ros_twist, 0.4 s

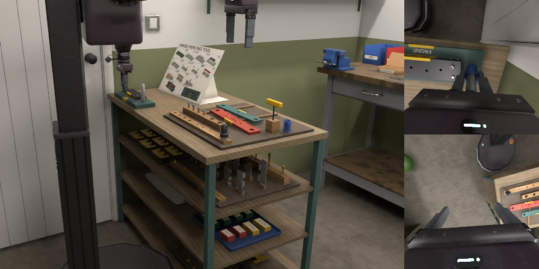R 339 -370 1236, 0 0 -100, 0 100 0, 110. L 211 782 882, 0 0 -100, -18 98 0, 30. Base. Camera -157 -1420 1361, 33 89 -33, 94 -34 1

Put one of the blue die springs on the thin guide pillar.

right_twist: {linear: {x: 0.000, y: 0.001, z: 0.000}, angular: {x: 0.00, y: 0.00, z: 0.00}}
right_gripper: {position: 0.110}
left_twist: {linear: {x: 0.000, y: 0.001, z: -0.001}, angular: {x: 0.00, y: 0.00, z: 0.00}}
left_gripper: {position: 0.045}
cmd_vel: {linear: {x: 0.000, y: 0.000}, angular: {z: 0.000}}
